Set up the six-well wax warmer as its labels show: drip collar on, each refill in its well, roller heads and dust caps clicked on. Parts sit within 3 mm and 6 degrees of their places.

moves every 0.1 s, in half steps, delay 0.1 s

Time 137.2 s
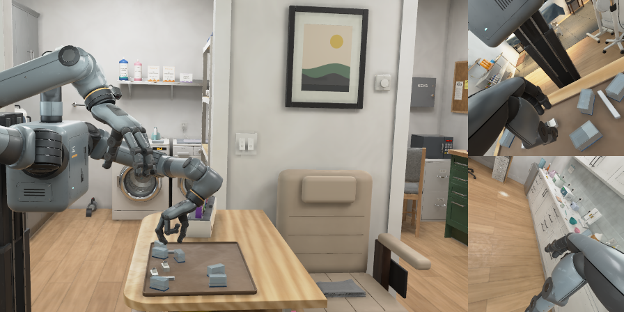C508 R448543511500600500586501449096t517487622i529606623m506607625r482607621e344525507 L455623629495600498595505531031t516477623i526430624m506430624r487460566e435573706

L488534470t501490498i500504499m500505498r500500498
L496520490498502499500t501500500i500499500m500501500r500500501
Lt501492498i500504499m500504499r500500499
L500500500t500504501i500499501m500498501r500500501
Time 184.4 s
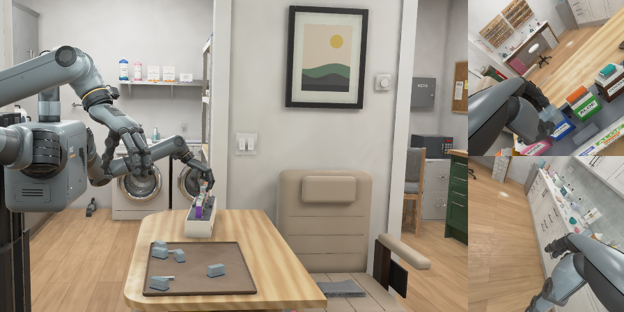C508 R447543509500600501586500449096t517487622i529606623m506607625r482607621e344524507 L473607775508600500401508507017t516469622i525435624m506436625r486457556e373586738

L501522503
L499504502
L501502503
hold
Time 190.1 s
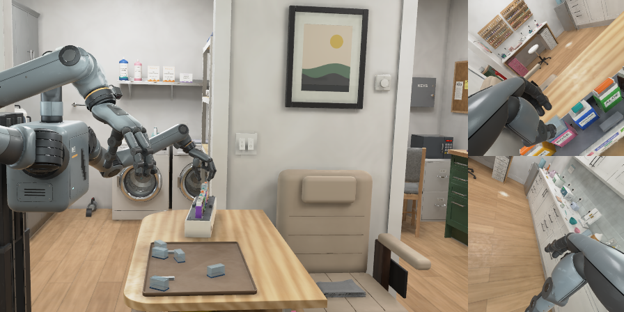C508 R448543511500600500586501449096t517487622i529606623m506607625r482607621e344525507 L473593785507600499401507514031t516476623i526428625m506429625r487458558e379577743

L487466385499530502500r500502507
L487496375499534502500r500501505
L488514373497536501500r500500504
L486522372497536501500
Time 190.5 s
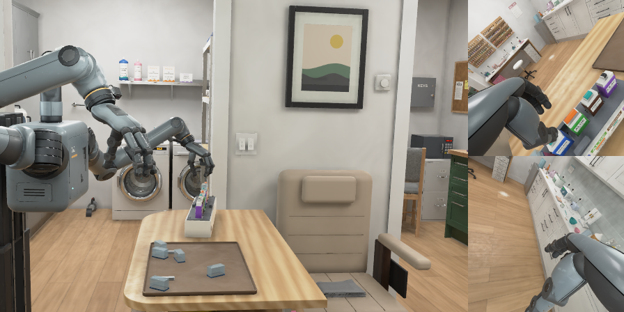C508 R448543511499600500586501449096t517487622i529606623m506607625r482607621e344525507 L470590759506600498407506537034t517479623i526428625m506428624r487460566e374583740

L486526372499536502500
L487528370499536502500e482524486
L487528370498536499500
L486528372498534499500
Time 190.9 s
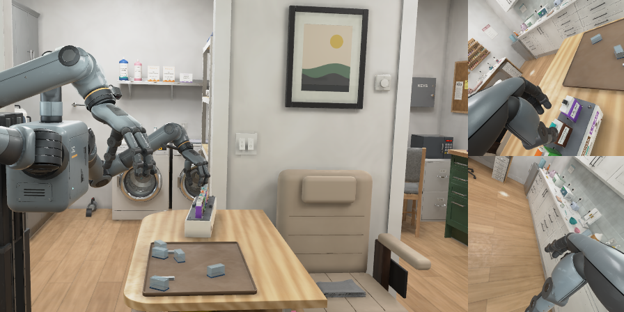C508 R448543511499600500586501449096t517487622i529606623m506607625r482607621e344525507 L467595730505600497420506560035t517479623i526428625m506428624r487460566e370588737

L486526372497534501500
L488526373497536501500
L488526373497536501500
L488526373500534500500
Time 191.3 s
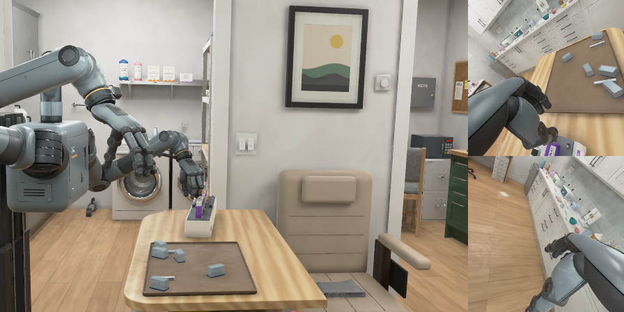C508 R448543511500600500586501449096t517487622i529606623m506607625r482607621e344525507 L464601702503600495439506579035t517479623i526428625m506428624r487460566e371592735

L486526372500534500500
L486524372498534499500
L488524373498534499500
L488526373500534500500
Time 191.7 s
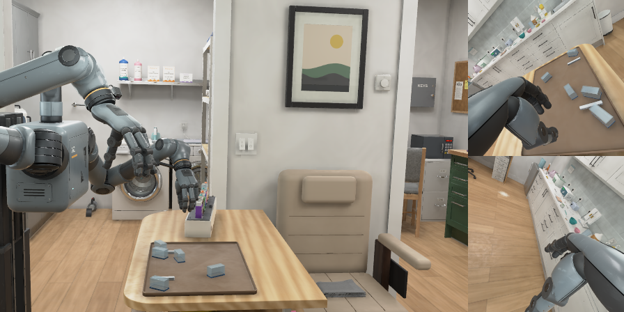C508 R448543511500600500586500449096t517487622i529606623m506607625r482607621e344525507 L461606674502600495462506592035t517479623i526428625m506428624r487460566e380594733

L489526375499534502500
L489526375497534501500e569520461
L488524373498534499500e572524449
L488524373500534500500
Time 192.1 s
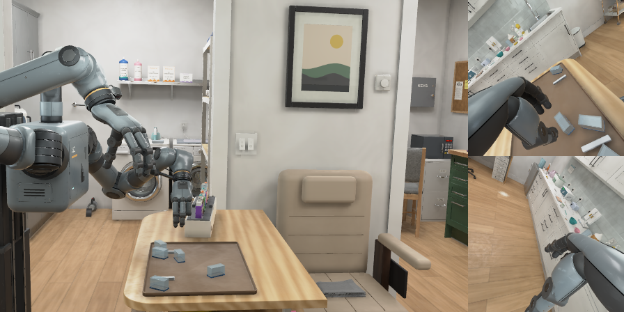C508 R448543511500600500586500449096t517487622i529606623m506607625r482607621e344525507 L459611646500600494487506599035t517479623i526428625m506428624r487460566e395597725

L488526373500534500500
L488526373498534499500
L489524371498534499500
L491526372498534499500
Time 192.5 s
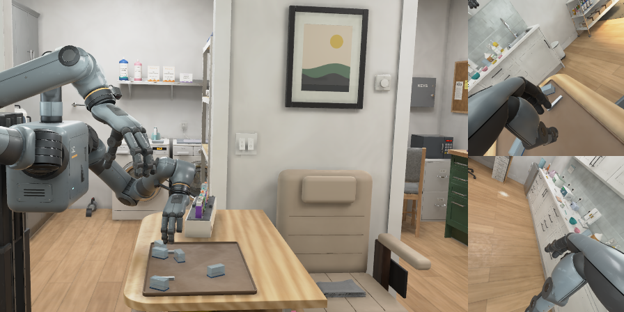C508 R448543511500600500586500449096t517487622i529606623m506607625r482607621e344525507 L456617617498600494513506599035t517479623i526428625m506428624r487460566e412599709

L490528373498534499500
L491530382498532499500
L492532396498528499500
L493532424498520499500
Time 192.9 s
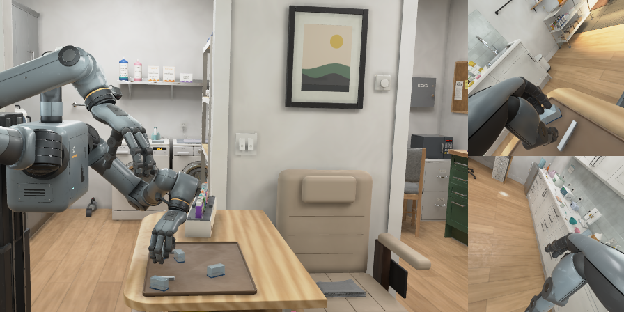C508 R448543511500600500586501449096t517487622i529606623m506607625r482607621e344525507 L453623591497600495537506593035t517479623i526428625m506428624r487460566e424598690

L497530454498512499500
L499518480
L500506496
hold
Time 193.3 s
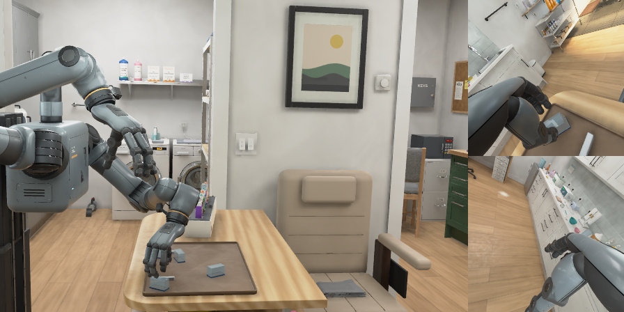C508 R448543511500600500586501449096t517487622i529606623m506607625r482607621e344525507 L452627585497600495542506590035t517479623i526428625m506428624r487460566e425598684

hold
L504512500501502498500
L506526500500504496500
L504532500
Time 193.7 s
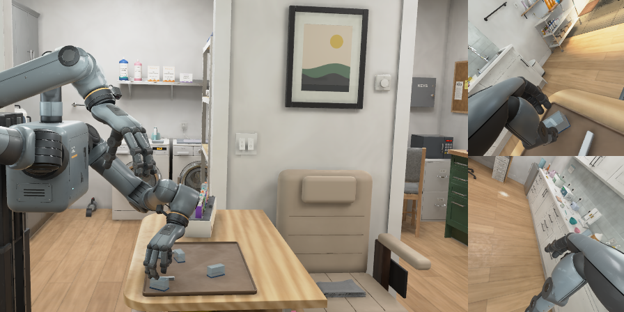C508 R448543511500600500586501449096t517487622i529606623m506607625r482607621e344525507 L453630585498600494544506590035t517479623i526428625m506428624r487460566e425598684

L500530500
L497518501
hold
L502500501
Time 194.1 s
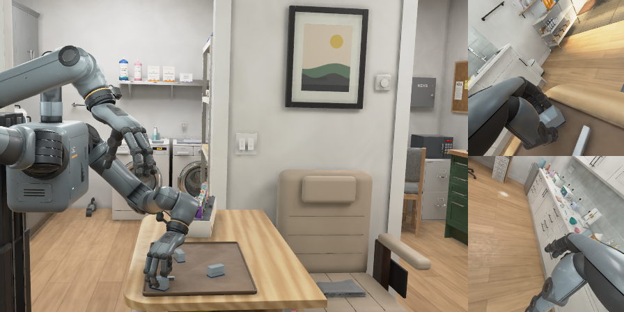C508 R448543511500600500586501449096t517487622i529606623m506607625r482607621e344525507 L453634585499600494544506590035t517479623i526428625m506428624r487460566e424599684

hold
Lt500498500i500503500m500502500
Lt500496501i500505500m500504500
L500500500m500504500
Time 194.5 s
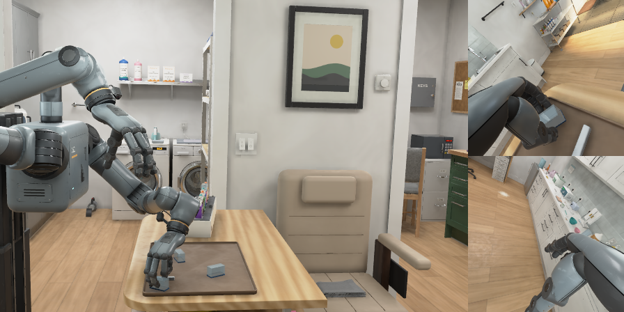C508 R448543511500600500586501449096t517487622i529606623m506607625r482607621e344525507 L453634585499600494544506590031t517477623i526430625m506430624r487460566e424599684

Lt500496500i500505500m500504500
Lt500495500i500505500m500504500
Lt500495500i500505500m500504500
Li500505500m500504500
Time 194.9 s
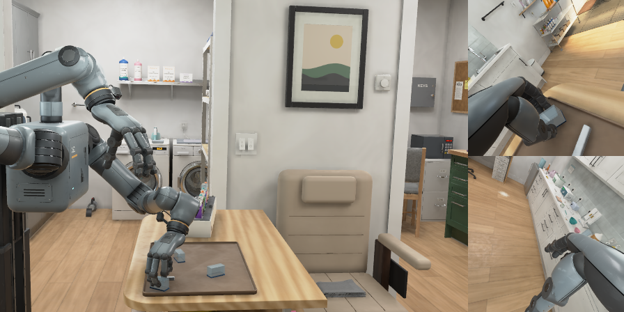C508 R448543511500600500586501449096t517487622i529606623m506607625r482607621e344525507 L453634585499600494544506590021t517473624i525435625m506434625r487460566e424599684

Lt500499500i500501500m500501500
L499496502t501489497i500505498m500504498r500500499
L503480510500496500500t502479493i499510496m500508496r500500497
L507462524500490500500t503473490i499513495m500511495e494502519
L515452555500476500500t503475491r500500497
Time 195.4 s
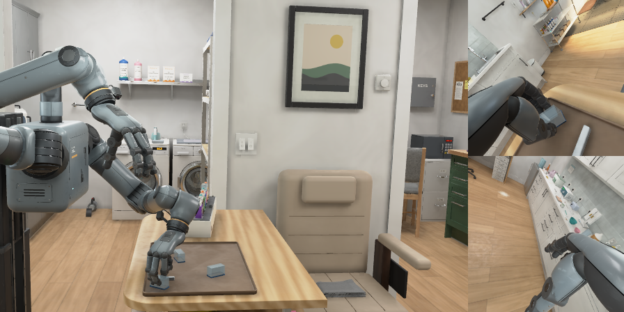C508 R448543510499600500586501449096t517487622i529606623m506607625r482607621e344525507 L454631586499600494542506591019t516471623i525436624m506435624r487460565e424599686

L524450587500462500500i499514496m500512496r500500497
L529454606500456500500
L532458616500452500500r500500497
L534460619502448501500e446502577
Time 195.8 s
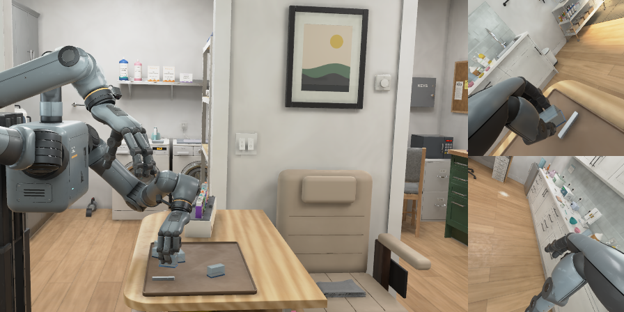C508 R448543511500600500586501449096t517487622i529606623m506607625r482607621e344525507 L459621606501600494514506599018t516471623i525436625m506436624r487460561e415600704

L533462618502448501500r500499497
L531464618502450501500
L529464621500450500500
L527464622500448500500t503475491r500499498e439492551
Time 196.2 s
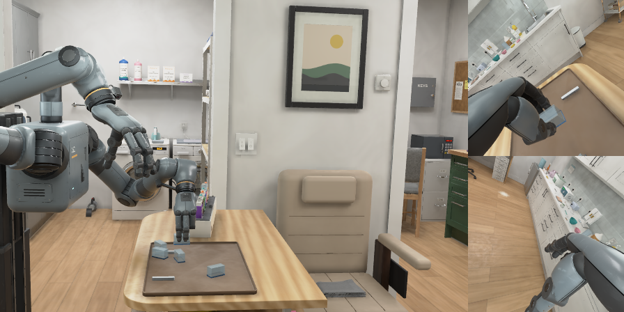C508 R448543511500600500586501449096t517487622i529606623m506607625r482607621e344525507 L467612633503600495475506597018t516471623i525436625m506436624r487459558e402599719

L522464623502448501500e440492543
L518464623502448501500e444490538
L516464623502448501500e446488534
L512464621500448500500e448488527
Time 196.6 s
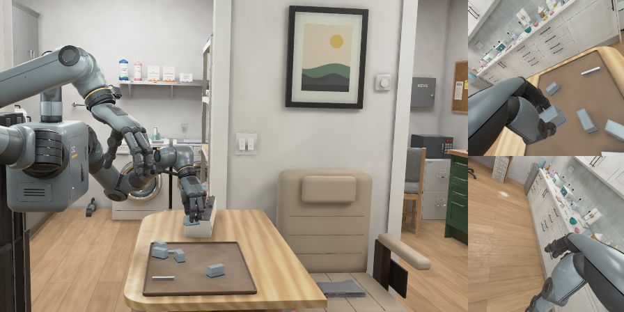C508 R448543511500600500586501449096t517487622i529606623m506607625r482607621e344525507 L471604660504600496439506579018t516471623i525436625m506436624r487458556e389597728

L509462624500450500500e453490522
L506464625502450501500
L504466624502448501500
L504468626499448502500
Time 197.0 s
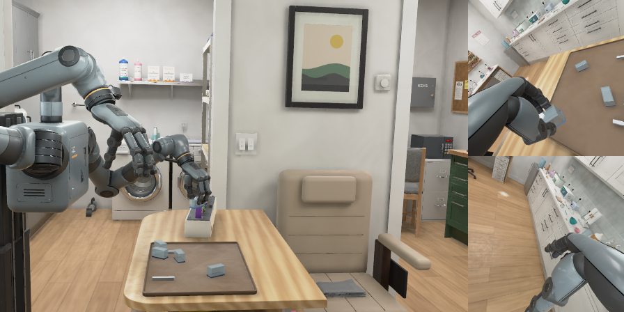C508 R448543511500600500586501449096t517487622i529606623m506607625r482607621e344525507 L473596688506600498414506550018t516471623i525436625m506436624r487458556e379594732

L504474626499450502500
L501488621502452501500
L500502608502456501500
L501520574500470500500
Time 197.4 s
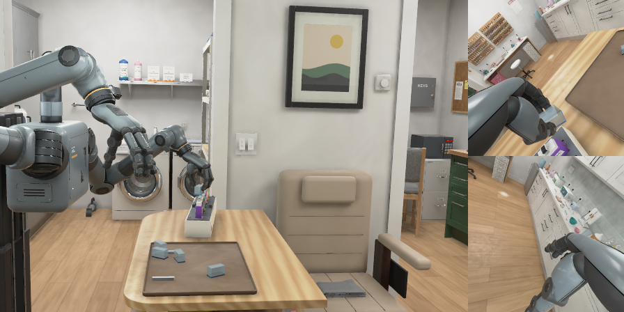C508 R448543511500600500586501449096t517487622i529606623m506607625r482607621e344525507 L473592715505600500401505515018t516471623i525436625m506436624r487458556e373593734

L502534539500484500500
L502524516502492501500
L500510504
hold
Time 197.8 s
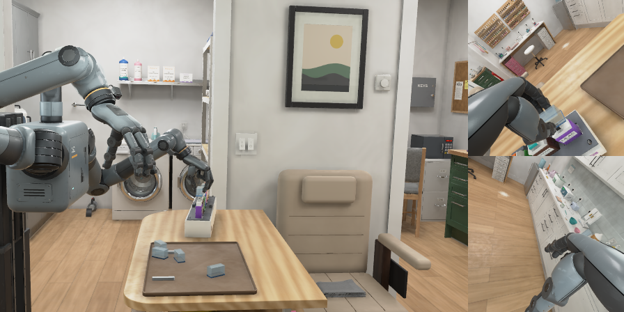C508 R448543511500600500586501449096t517487622i529606623m506607625r482607621e344525507 L473596723505600501400505503018t516471623i525436625m506436624r487458556e370594733

hold
L498512499501498498500t504471489i499516494m500514494r500499500
L494526500501496496500t505465484i498520492m500517492
L494534500t506464483m500518491
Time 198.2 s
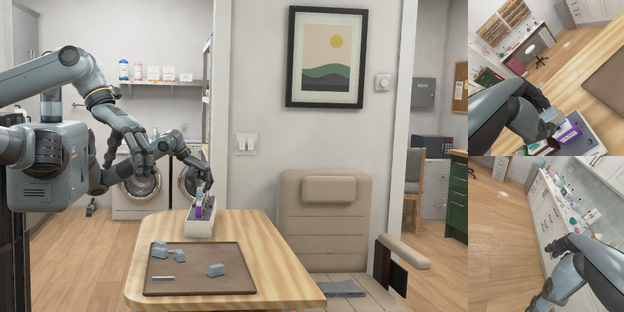C508 R448543511500600500586501449096t517487622i529606623m506607625r482607621e344525507 L473598723506600501400506502018t516471623i525437625m506436624r486457556e368596732

L497536501t506462483i498521492m500519491
L499538502
L502536501
L501534498
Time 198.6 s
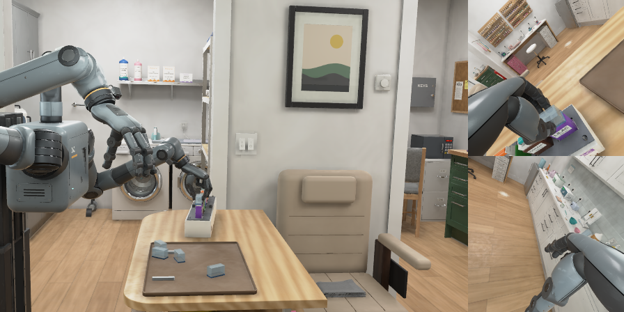C508 R448543511500600500586501449096t517487622i529606623m506607625r482607621e344525507 L472606723507600502400507501017t516470623i525437625m506436624r486457556e365598730

L498542499
L500542500
L502538501
L502522501
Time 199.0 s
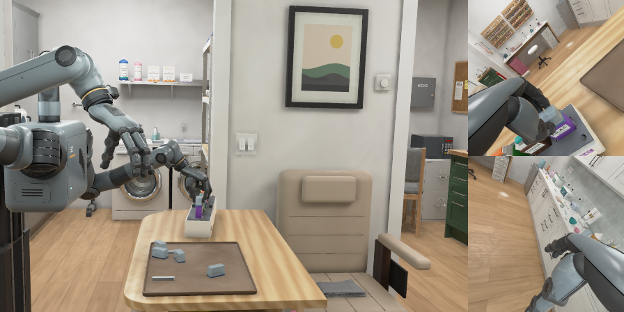C508 R447543510500600501586500449096t517487622i529606623m506607625r482607621e344525507 L472606723509600503400509501017t516470623i525437625m506436624r486457556e364598729

L499504502
L502502501
hold
L498502499
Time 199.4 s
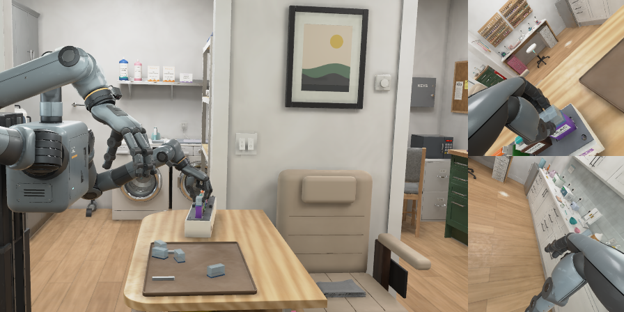C508 R448543511499600500586501449096t517487622i529606623m506607625r482607621e344525507 L473606723507600502400507501017t516470623i525437625m506436624r486457556e365598730

hold
hold
L502516501t506461481
L500530500t506460480i498522491m500520491
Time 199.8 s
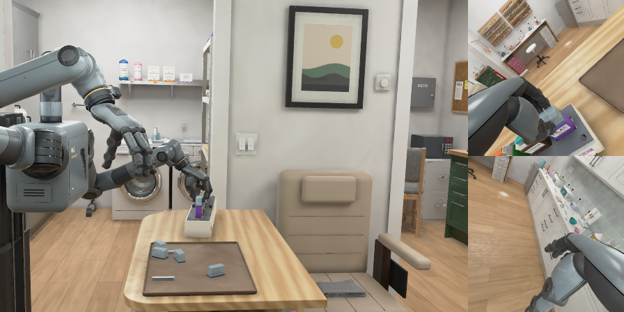C508 R448543511500600500586501449096t517487622i529606623m506607625r482607621e344525507 L473606723507600502400507501017t516470623i525437625m506436624r486457556e365598730

L500542500
L501552503
L501552503
L501548503
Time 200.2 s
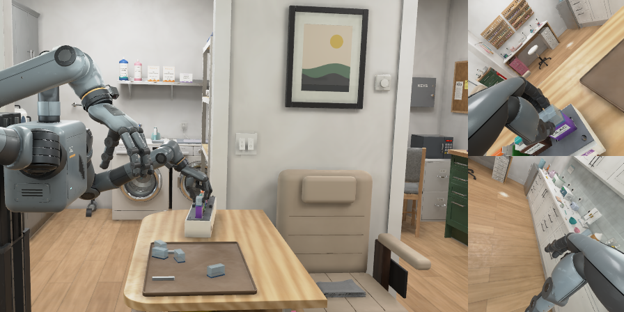C508 R446543510500600501586500449096t517487622i529606623m506607625r482607621e344525507 L472606723510599503400510501017t516469623i525436625m506435624r486457556e364598729

L501528503e499508491
L501508503
L504504501
hold
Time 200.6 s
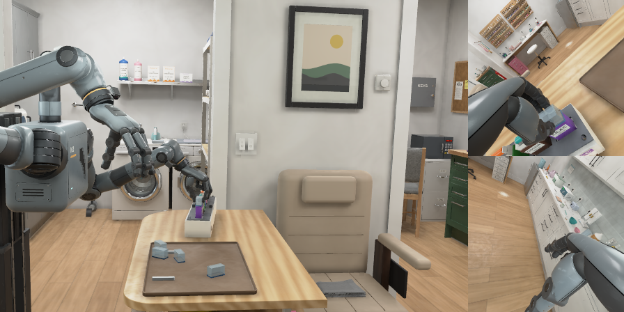C508 R448543511500600500586501449096t517487622i529606623m506607625r482607621e344525507 L473606723507600502400507501017t516470623i525436625m506435624r486457556e365598729

hold
hold
hold
L500486500
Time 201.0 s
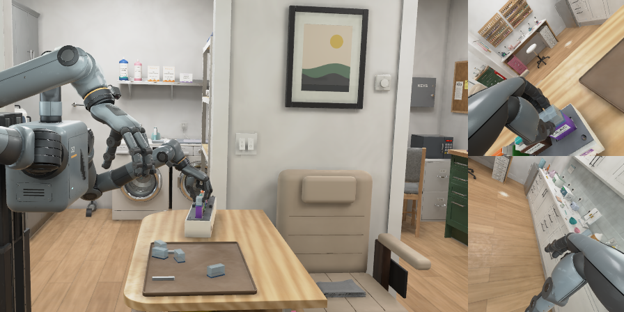C508 R447543511500600500586500449096t517487622i529606623m506607625r482607621e344524507 L472606723507600502400507501017t516470623i525436625m506435624r486457556e365598729

L499462504
L502440518
L500434537
L501460563
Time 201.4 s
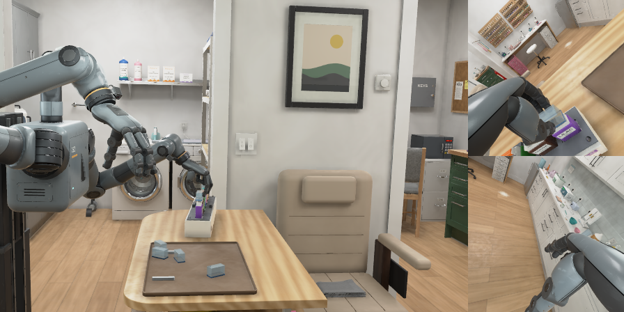C508 R448543511500600500586501449096t517487622i529606623m506607625r482607621e344524507 L473597726507600502400507501017t516470623i525436625m506435625r486457556e369595732

L501496578498500499500
L501520563
L501528535
L499520513
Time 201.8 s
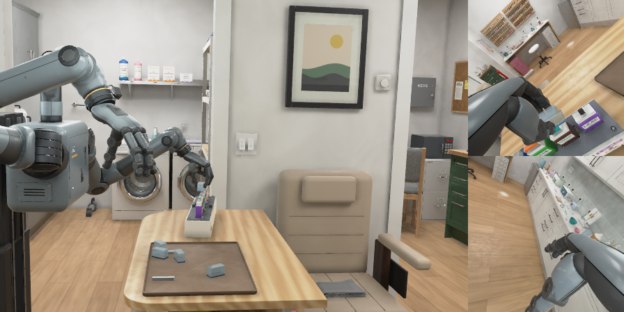C508 R448543511500600500586501449096t517487622i529606623m506607625r482607621e344524507 L473597740507600501400507501017t516470623i525436625m506435625r486457556e369594733

hold
hold
hold
L501514503
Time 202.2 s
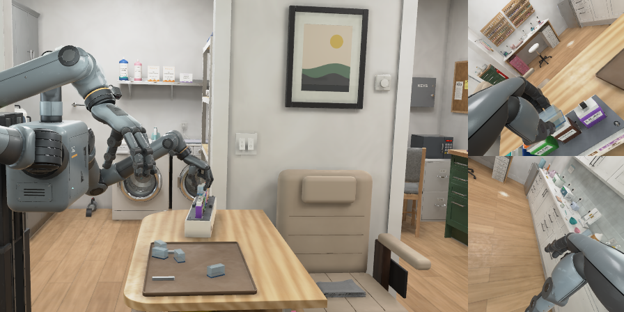C508 R448543511500600500586501449096t517487622i529606623m506607625r482607621e344524507 L473598740507600501400507501017t516470623i525436625m506435625r486457556e368594733

L501526503t506462482
L502532501
L501532498
L500532500
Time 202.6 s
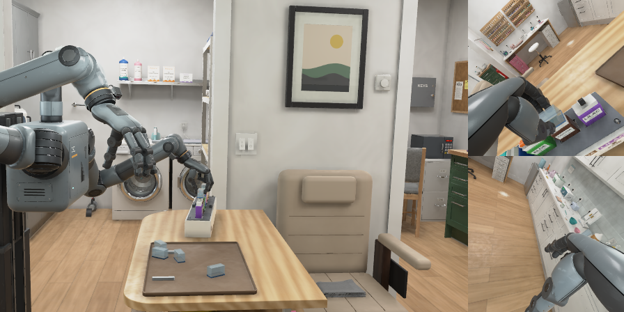C508 R448543511500600500586501449096t517487622i529606623m506607625r482607621e344524507 L473603741507600501400507501017t516470623i525436625m506435625r486457556e367596731

L498544499
L501552503
L501540503
L499542502i498521492m500519491
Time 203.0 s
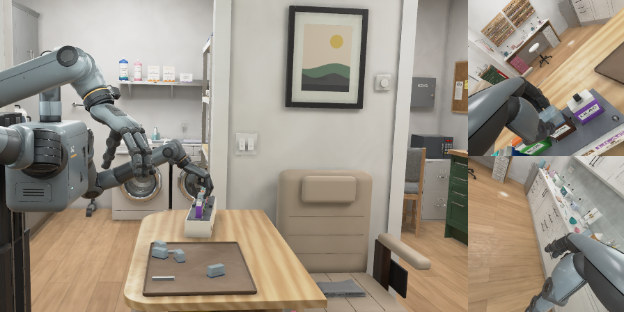C508 R447543510500600500586500449096t517487622i529606623m506607625r482607621e344524507 L473606740509600502400509501017t515470623i525437624m506436624r486457556e365597730

L501538503
L503522503
L503504503
L501502503
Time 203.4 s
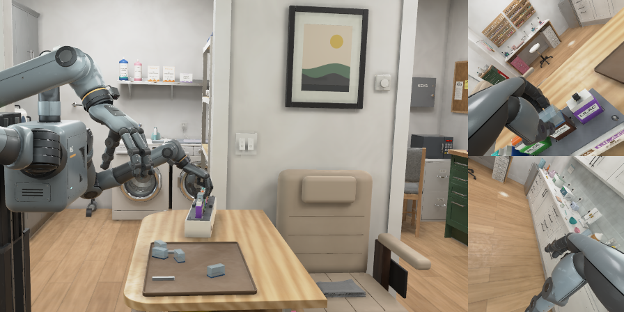C508 R447543510500600500586500449096t517487622i529606623m506607625r482607621e344525507 L473606740508600502400508501017t515470623i525437624m506436624r486457556e366597730

L501502503
hold
hold
hold
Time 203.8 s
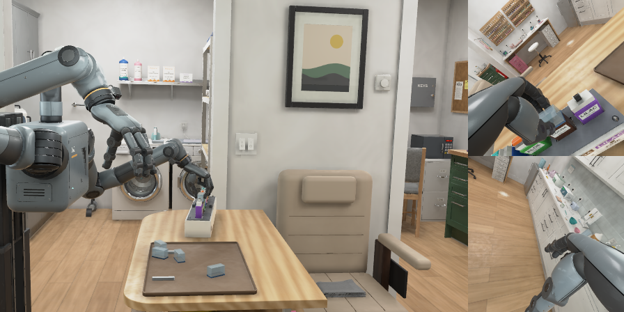C508 R447543510500600500586501449096t517487622i529606623m506607625r482607621e344525507 L473606740507600501400507501017t515470623i525437625m506436624r486457556e366597730

L500482500
L500460504
L502438518
L500434537
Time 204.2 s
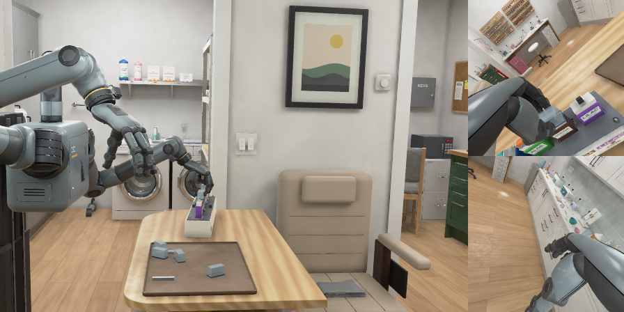C508 R448543511500600500586501449096t517487622i529606623m506607625r482607621e344524507 L473601741507600501400507501017t515470623i525436625m506436624r486457556e368594733

L502460561
L501496578
L502520561
L501528535
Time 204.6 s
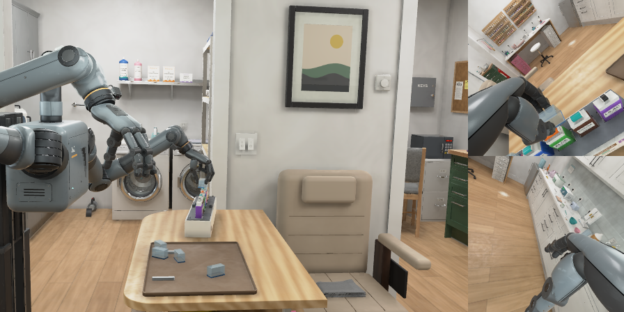C508 R448543511500600500586501449096t517487622i529606623m506607625r482607621e344524507 L473595755507600501400507501017t515470623i525436625m506436624r486457556e371590736

L501520513
L499506502
hold
hold
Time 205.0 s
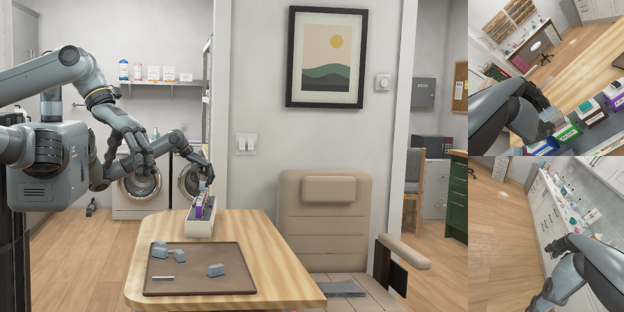C508 R448543511500600500586501449096t517487622i529606623m506607625r482607621e344524507 L473598758507600501400507501017t515470623i525436625m506436624r486457556e371591735

L500514500
L499528497500498500500
L499532497
L501532498
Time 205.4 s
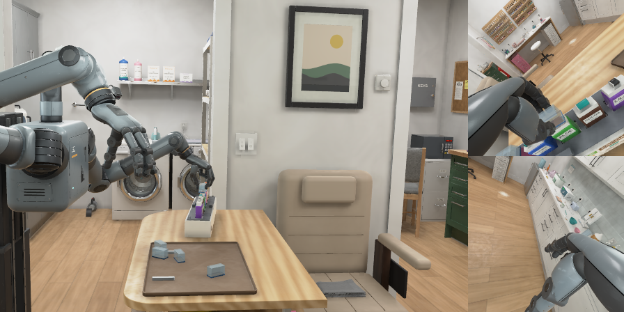C508 R448543511500600500586501449096t517487622i529606623m506607625r482607621e344524507 L473602758507600501400507500017t515470623i525436625m506436624r486457556e369593734

L500534500
L500534500
L500534500
L500544500
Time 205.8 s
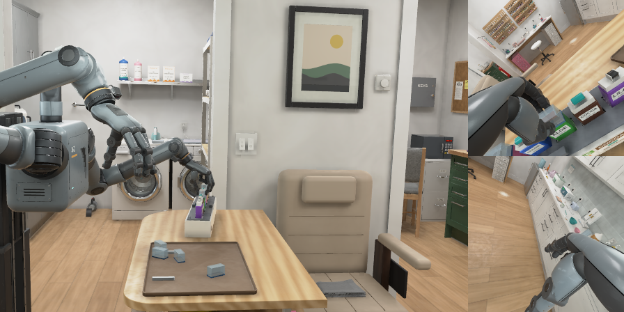C508 R447543510500600500586500449096t517487622i529606623m506607625r482607621e344524507 L473606757508600502400508500017t515470623i525437625m506436624r486457556e368594733

L501544503
L501540503
L501522503
L499506502
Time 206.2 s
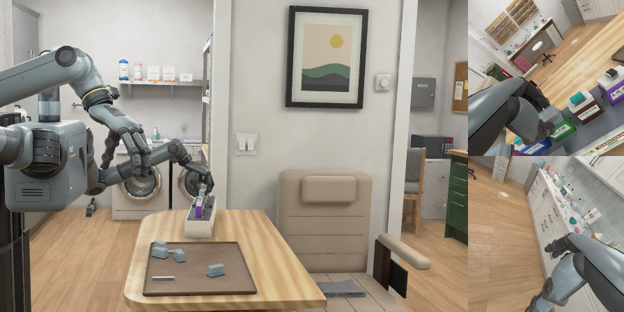C508 R447543510500600501586500449096t517487622i529606623m506607625r482607621e344524507 L473607757509600503400509500017t515470623i525437624m506436624r486457556e368594733

L502502501
hold
hold
hold
